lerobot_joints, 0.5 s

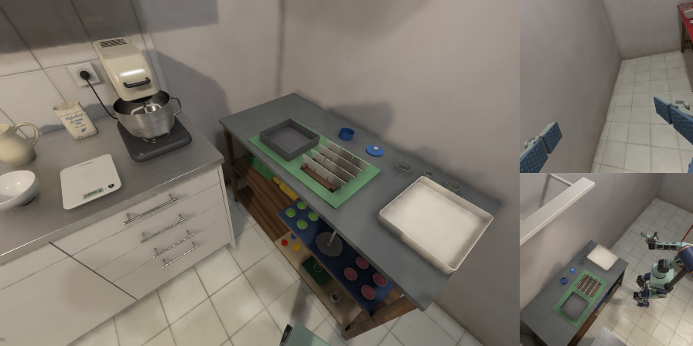R joints 1 -31 -12 145 -75 67 -65, 228 -302 399, 9 -88 -47, -99 -3 -13, 138. Torso joints 346. Base. Head 33 46. Camera -13 180 684, 58 38 -72, 55 -84 0
{"j1.pos": 0.7, "j2.pos": -30.7, "j3.pos": -12.0, "j4.pos": 145.2, "j5.pos": -75.1, "j6.pos": 66.8, "j7.pos": -65.0, "grip.pos": 100, "t1.pos": 346.3, "forward.pos": 0.0, "left.pos": 0.0, "turn_left.pos": 0.0, "pan.pos": 33.3, "tilt.pos": 45.8}

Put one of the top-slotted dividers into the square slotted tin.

{"j1.pos": 0.7, "j2.pos": -30.6, "j3.pos": -11.9, "j4.pos": 145.2, "j5.pos": -75.0, "j6.pos": 66.9, "j7.pos": -64.9, "grip.pos": 100, "t1.pos": 346.3, "forward.pos": 12.1, "left.pos": 81.1, "turn_left.pos": -8.7, "pan.pos": 33.2, "tilt.pos": 45.7}
